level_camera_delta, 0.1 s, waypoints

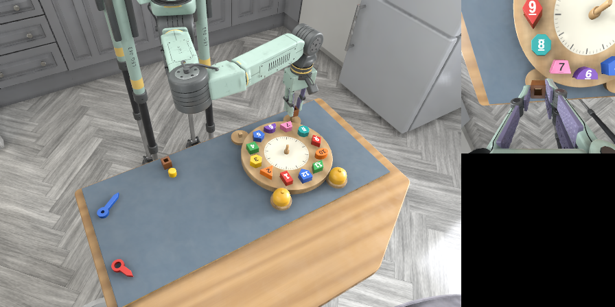R 207 758 862, 0 100 1, -92 0 -39, 25. Base. Camera 838, 0 75 66, 100 0 0

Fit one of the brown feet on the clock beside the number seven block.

R501506500500500500490 B499500500
